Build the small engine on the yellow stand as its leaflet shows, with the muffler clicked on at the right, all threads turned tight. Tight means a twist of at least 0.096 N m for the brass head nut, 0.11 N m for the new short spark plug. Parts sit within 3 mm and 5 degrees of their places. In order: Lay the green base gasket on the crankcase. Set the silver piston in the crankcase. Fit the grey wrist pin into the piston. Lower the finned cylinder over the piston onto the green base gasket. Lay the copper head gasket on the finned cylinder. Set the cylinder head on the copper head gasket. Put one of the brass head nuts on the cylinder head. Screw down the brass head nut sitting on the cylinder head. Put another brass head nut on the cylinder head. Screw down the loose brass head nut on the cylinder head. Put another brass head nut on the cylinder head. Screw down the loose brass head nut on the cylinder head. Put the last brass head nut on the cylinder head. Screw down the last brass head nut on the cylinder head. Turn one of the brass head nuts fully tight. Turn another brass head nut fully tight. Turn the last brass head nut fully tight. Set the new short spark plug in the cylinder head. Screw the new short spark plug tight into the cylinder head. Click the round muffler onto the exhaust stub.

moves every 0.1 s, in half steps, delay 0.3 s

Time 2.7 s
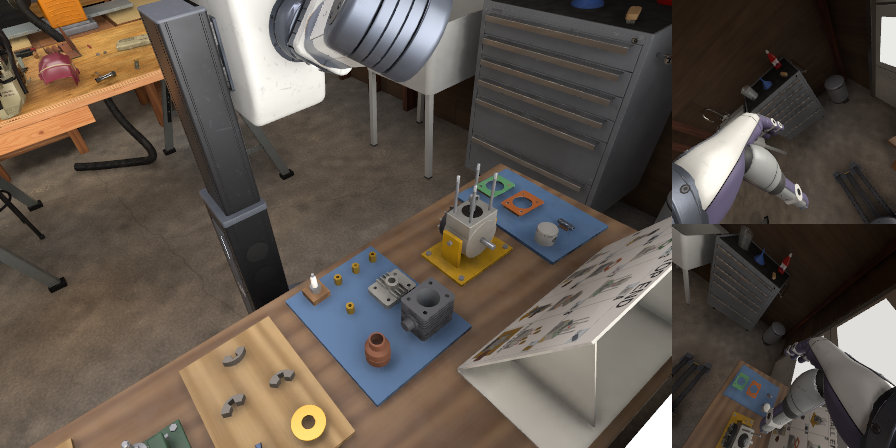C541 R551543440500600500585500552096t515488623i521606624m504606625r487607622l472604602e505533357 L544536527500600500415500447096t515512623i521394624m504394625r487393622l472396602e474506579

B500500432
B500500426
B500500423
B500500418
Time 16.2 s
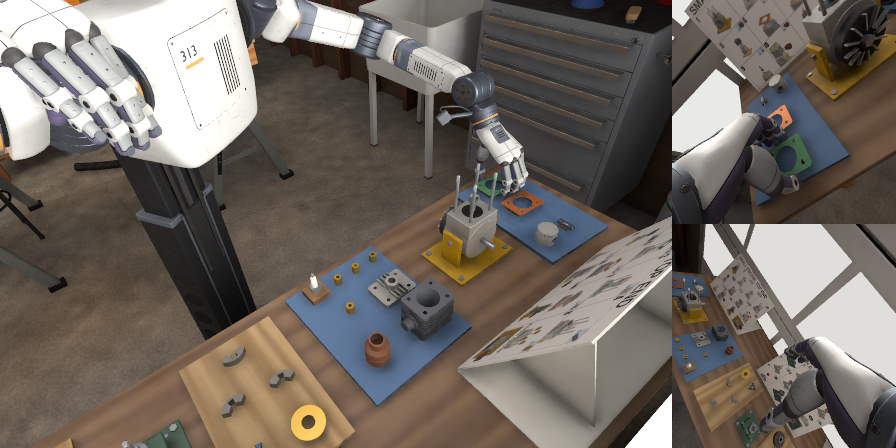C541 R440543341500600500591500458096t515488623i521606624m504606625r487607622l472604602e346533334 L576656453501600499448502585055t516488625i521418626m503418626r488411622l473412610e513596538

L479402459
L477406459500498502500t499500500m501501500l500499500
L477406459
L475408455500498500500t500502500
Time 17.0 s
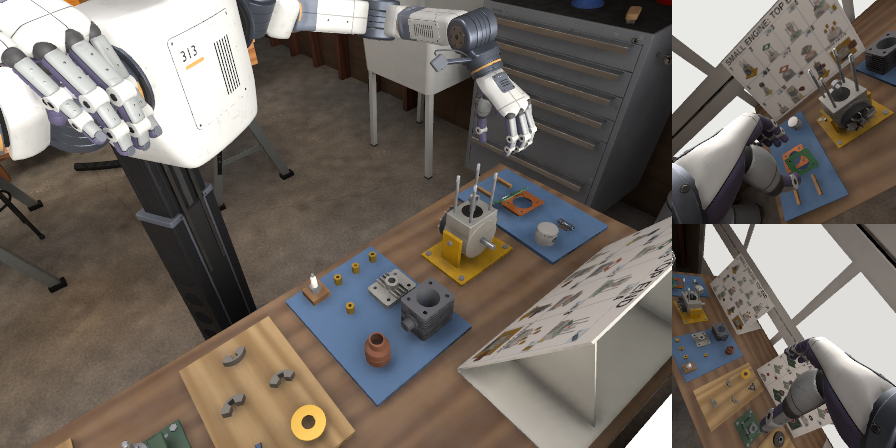C541 R440543342500600500591500458096t515488623i521606624m504606625r487607622l472604602e346533334 L567618437501600498446502584051t516487624i521421626m504420626r488411622l473412609e521585532

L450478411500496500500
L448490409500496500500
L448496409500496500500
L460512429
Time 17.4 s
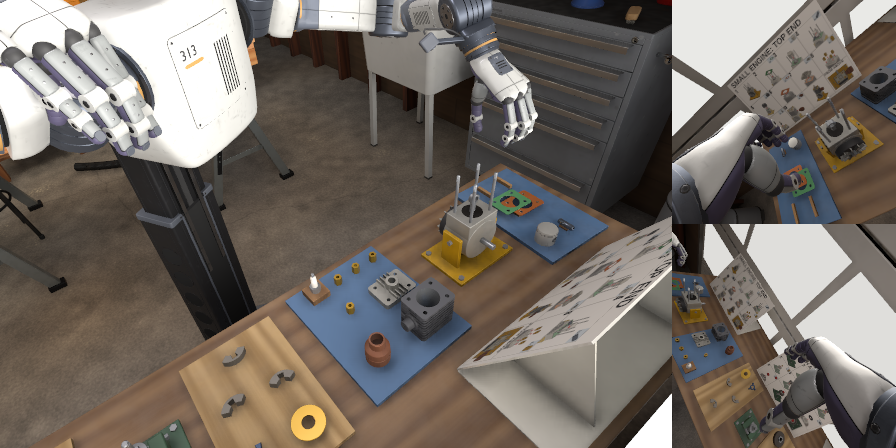C541 R440543341500600500591500458096t515488623i521606624m504606625r487607622l472604602e346533334 L558609421501600499444502583051t516487624i521421626m504420626r488411622l473412609e527584520

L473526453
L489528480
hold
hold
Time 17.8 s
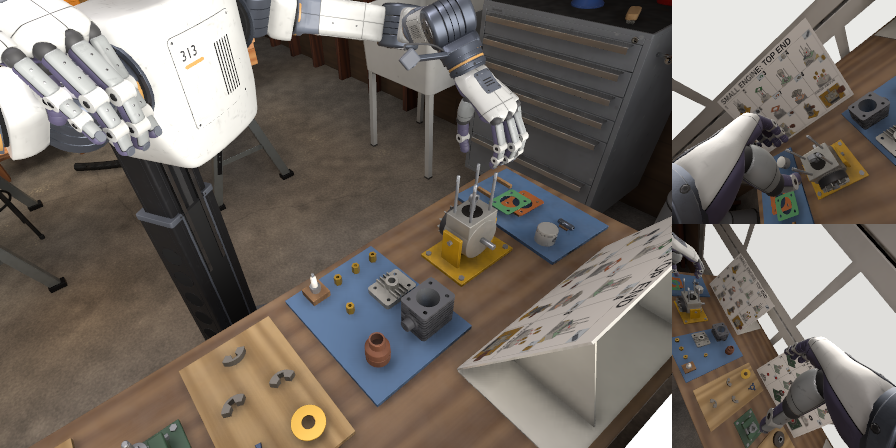C541 R440543341500600500591500458096t515488623i521606624m504606625r487607622l472604602e346533334 L550610406501600499442502582051t516487624i521421626m504420626r488411622l473412609e529586506

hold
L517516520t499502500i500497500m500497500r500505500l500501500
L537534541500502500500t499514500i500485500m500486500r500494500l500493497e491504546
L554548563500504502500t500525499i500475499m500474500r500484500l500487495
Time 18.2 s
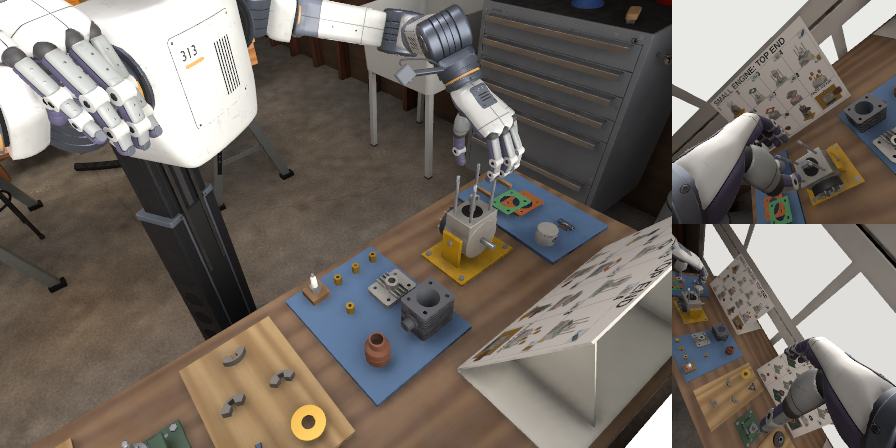C541 R440543342500600500591500458096t515488623i521606624m504606625r487607622l472604602e346533334 L550612406501600499442502582051t516487624i521421626m504420626r488411622l473412609e529587506

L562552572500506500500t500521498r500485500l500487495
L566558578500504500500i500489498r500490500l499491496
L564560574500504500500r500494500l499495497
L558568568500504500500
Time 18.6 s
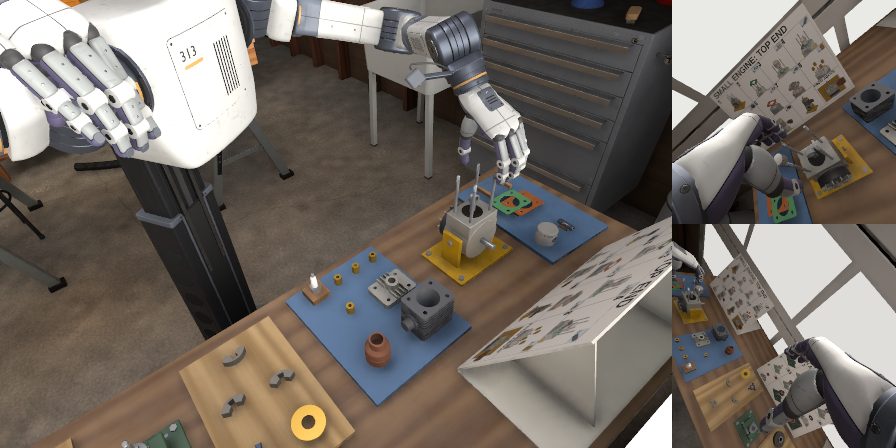C541 R440543342500600500591500458096t515488623i521606624m504606625r487607622l472604602e346533334 L559621417501600499444501583096t515508624i521397625m504396626r488399622l473400605e526589516

L552578559500504500500
L541590545500504500500
L529598533l500501501
L514588516
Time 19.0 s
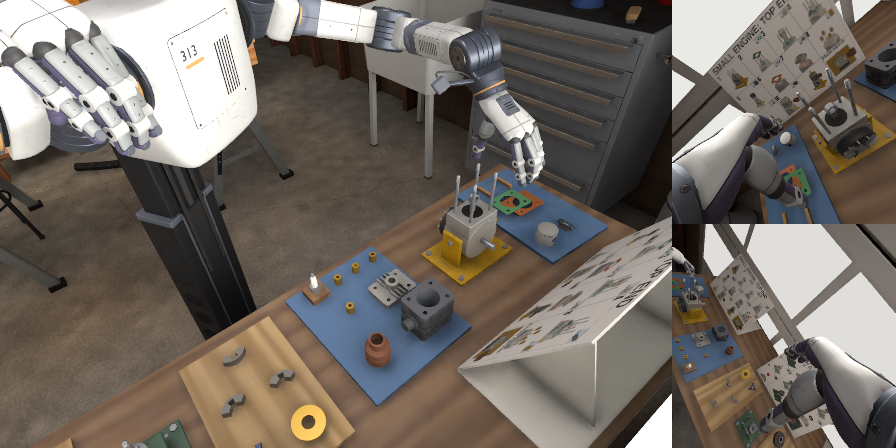C541 R440543341500600500591500458096t515488623i521606624m504606625r487607622l472604602e346533334 L571634431501600499447502585096t515512623i521394624m504394626r487393622l472395602e522592525

L504566506l501500500
L500536500
L500514500
hold
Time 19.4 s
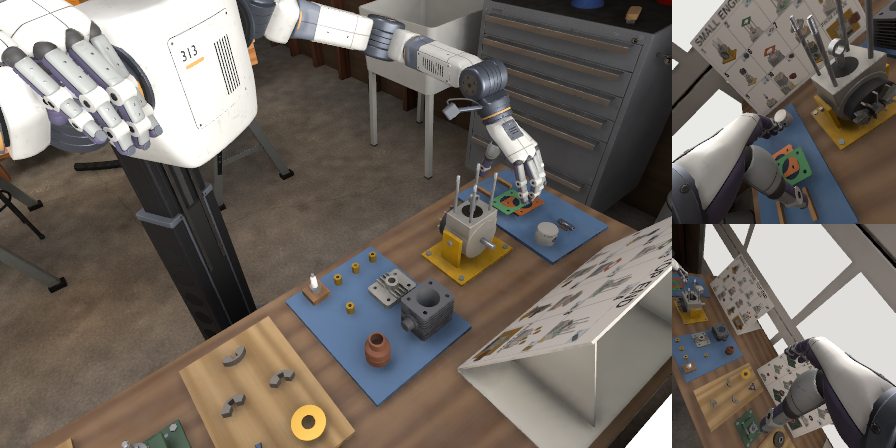C541 R440543342500600500591500458096t515488623i521606624m504606625r487607622l472604602e346533334 L575650435500600499448501585096t515512623i521394624m504394626r487393622l472396602e519598526

Ll499499500
hold
Lt501496501i500502500
Li501499500
Lt501496501i501499500
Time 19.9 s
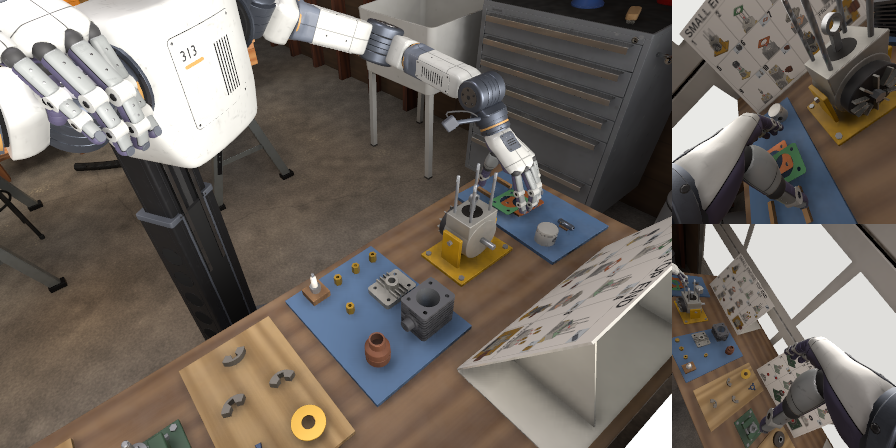C541 R440543342500600500591500458096t515488623i521606624m504606625r487607622l472604602e346533334 L575654435501600499448501585096t515512623i521394624m504394626r487393622l472396602e519599525

Lt501497501i500502501
Lt501497501i500499500
Li500499500
Li500499500
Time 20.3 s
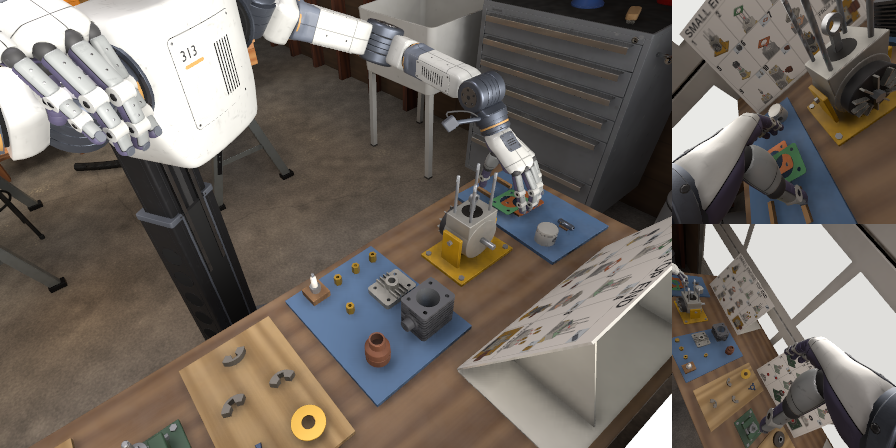C541 R440543341500600500591500458096t515488623i521606624m504606625r487607622l472604602e346533334 L575654435501600499448501585096t516508624i522393624m504394626r487393622l472396602e519599525

Li500499500
Li500499500
Lt500501500
hold
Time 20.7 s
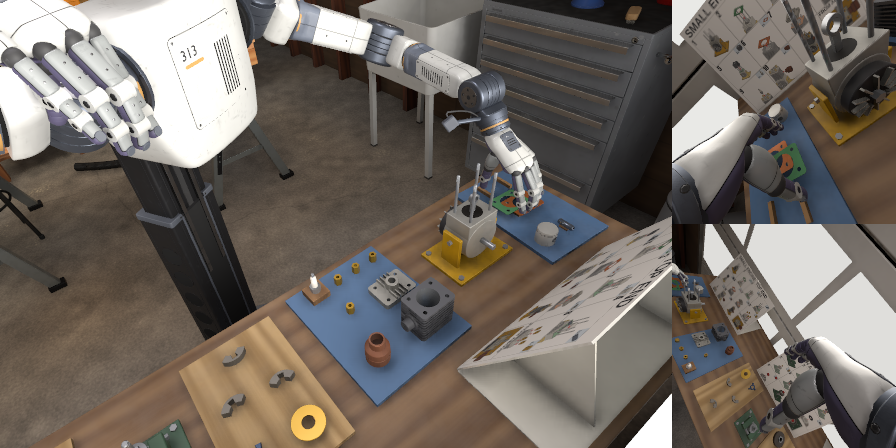C541 R440543341500600500591500458096t515488623i521606624m504606625r487607622l472604602e346533334 L575654435501600499448502585096t517505625i522394624m504394626r487393622l472396602e519598525

hold
hold
Lt500501500
hold
hold
Lt500501500
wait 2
Lt500501500
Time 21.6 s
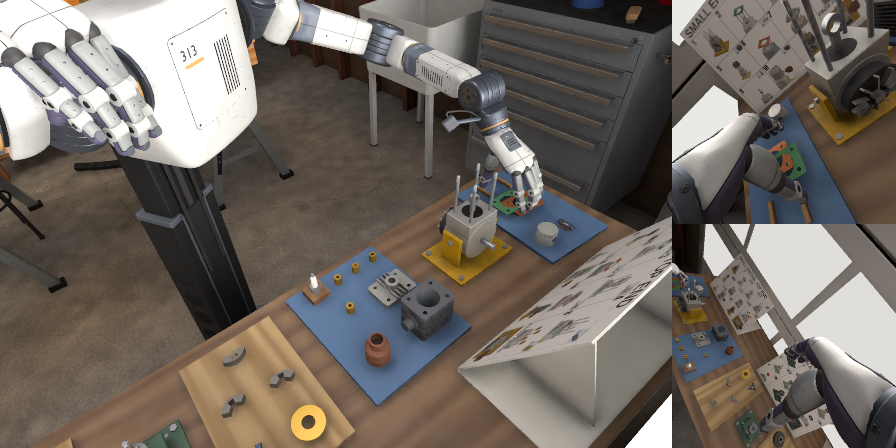C541 R440543341500600500591500458096t515488623i521606624m504606625r487607622l472604602e346533334 L575654435501600499448502585096t516508624i521395624m504394626r487393622l472396602e519598525

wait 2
L502514500500502500500t501489501i500500499e502498498
L502524500t501488501
L502520500t501490500
Li500496498
hold
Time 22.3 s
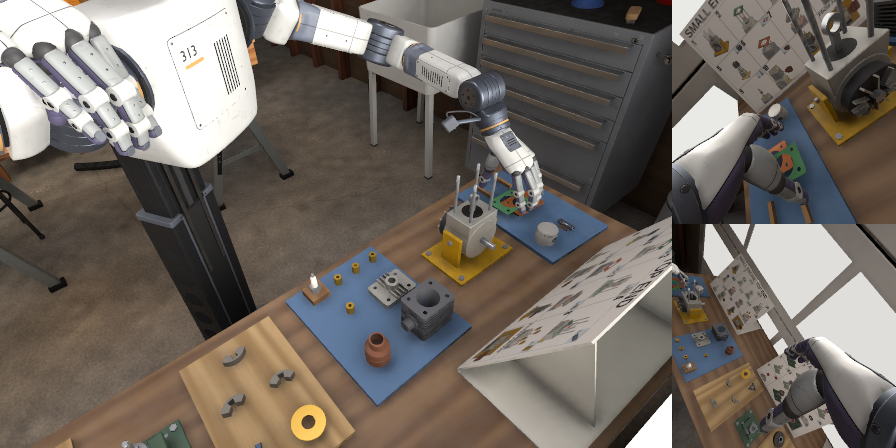C541 R440543341500600500591500458096t515488623i521606624m504606625r487607622l472604602e346533334 L576655435501600499448502586093t517503625i521396625m504394626r487393622l472396602e519598525

hold
L500500500t501499500i500494498m500501500
Li501496499
Lt500499500i501498499
Li500502501m500501500
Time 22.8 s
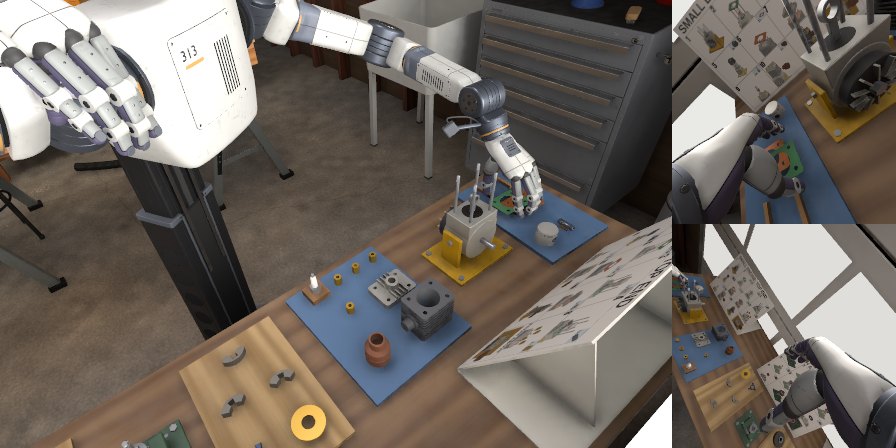C541 R440543341500600500591500458096t515488623i521606624m504606625r487607622l472604602e346533334 L576657435501600499449502586086t518496625i521397625m504394626r487393622l472396602e519599525

Li500504501
Li500505501
hold
Li500504501
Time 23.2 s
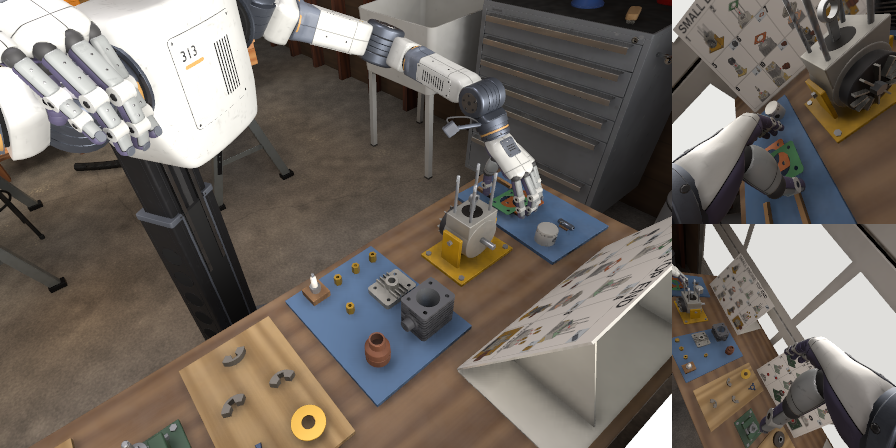C541 R440543341500600500591500458096t515488623i521606624m504606625r487607622l472604602e346533334 L576657435501600499449501586084t518495625i522396625m504395626r487393622l472396602e519599525

Li499505501
hold
Li500503500
Li500502500
hold
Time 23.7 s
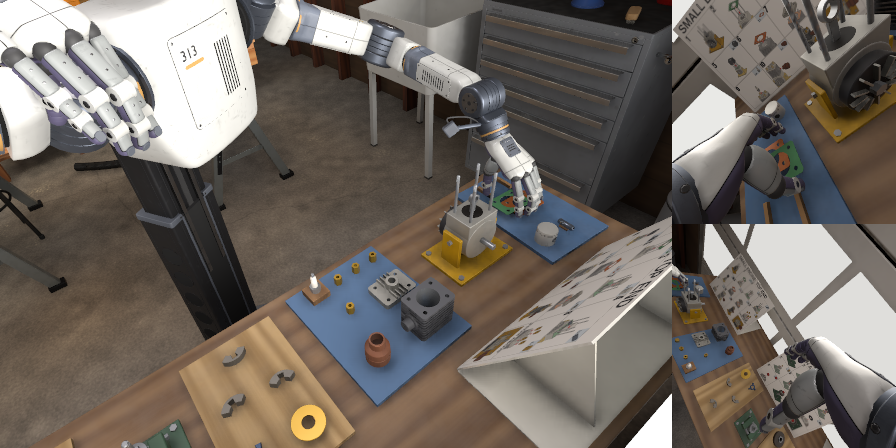C541 R440543341500600500591500458096t515488623i521606624m504606625r487607622l472604602e346533334 L576657435501600499449502586080t518495625i521405626m504395626r487393622l472396602e519599525

Li500503500
hold
Li500503500
Li500503499
Li500503499
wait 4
L500514500
L500524500
L500522500
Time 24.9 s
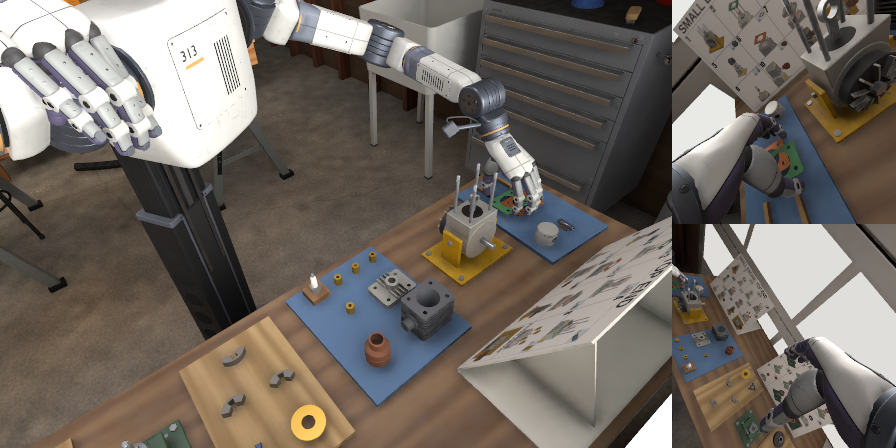C541 R440543341500600500591500458096t515488623i521606624m504606625r487607622l472604602e346533334 L576657435501600499449502586077t518495625i521412625m504395626r487393622l472396602e519599525

hold
hold
hold
Lt501495500i500503500
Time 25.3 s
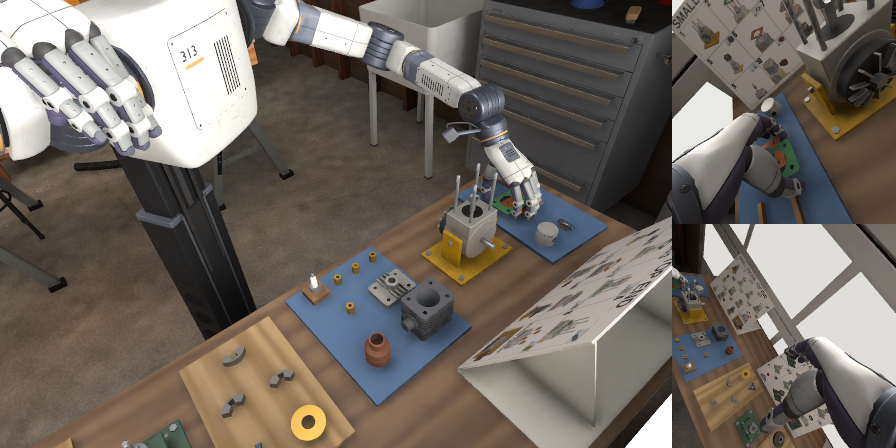C541 R440543341500600500591500458096t515488623i521606624m504606625r487607622l472604602e346533334 L576660435501600499449501586077t518495625i521412625m504395626r487393622l472396602e518600524

hold
Li500503500
Lt501497500i500503500
Lt500497500i500503500
Lt500497500i500503500
Lt500498500
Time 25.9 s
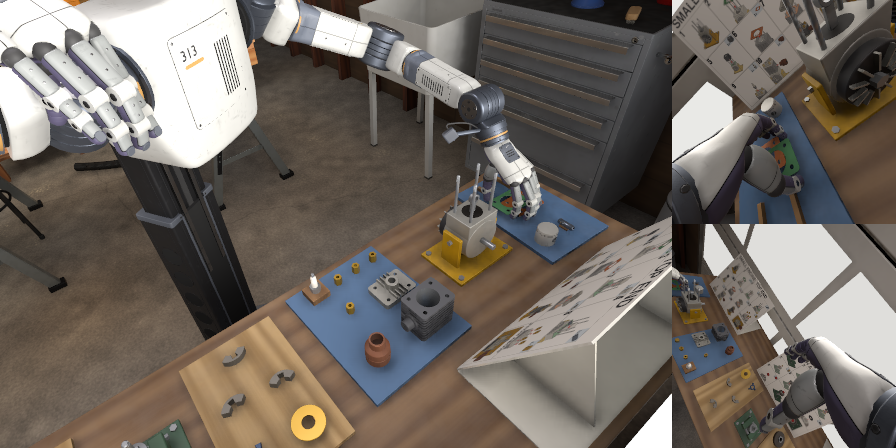C541 R440543341500600500591500458096t515488623i521606624m504606625r487607622l472604602e346533334 L576660435501600499449501586070t519490625i521415625m504395626r487393622l472396602e518600524

Lt500499500i500503500
hold
Lt499500500
Lt499501500i500503500
hold
Lt499501500
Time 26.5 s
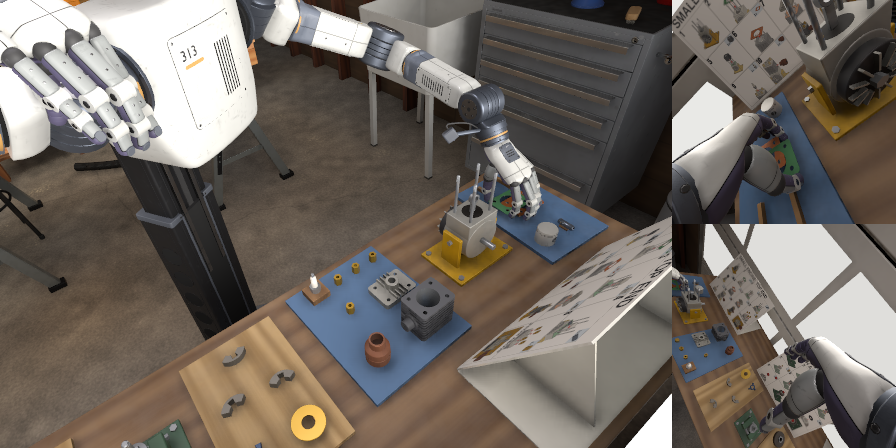C541 R440543341500600500591500458096t515488623i521606624m504606625r487607622l472604602e346533334 L576660435501600499449501586068t519489625i521418625m504395626r487393622l472396602e518600524

L492500496
L486498490
L482498488
L484498488
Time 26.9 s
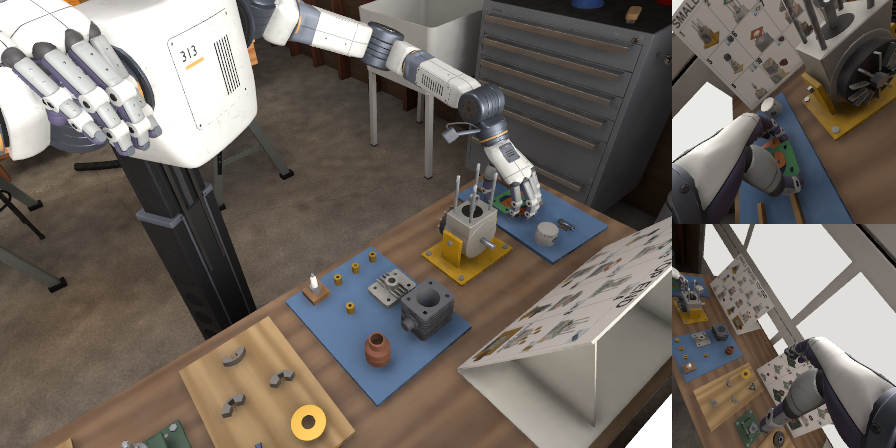C541 R440543341500600500591500458096t515488623i521606624m504606625r487607622l472604602e346533334 L575660435501600499449502586069t517491625i521420625m504395626r487393622l472396602e518600524

L488500494
hold
L500500500
hold
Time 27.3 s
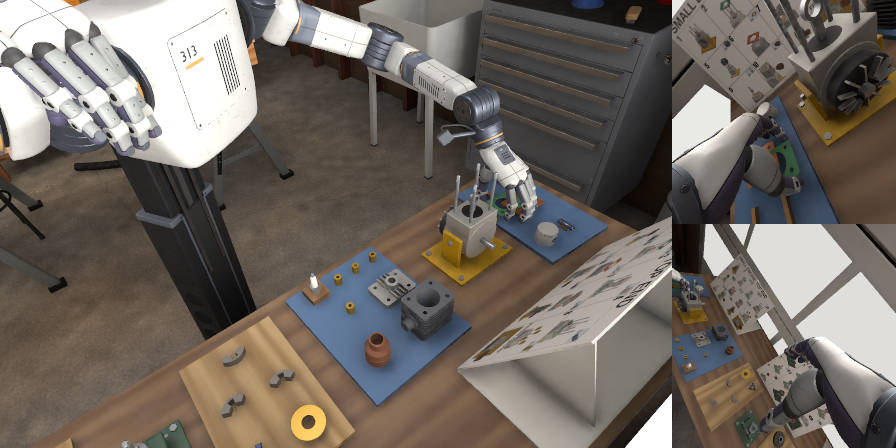C541 R440543341500600500591500458096t515488623i521606624m504606625r487607622l472604602e346533334 L572660433501600499449502586069t517491625i521420625m504395626r487393622l472396602e518601524

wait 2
Li500499500m500503500
Lt499500500
hold
Li500501500m499503500
hold
Lm500503500
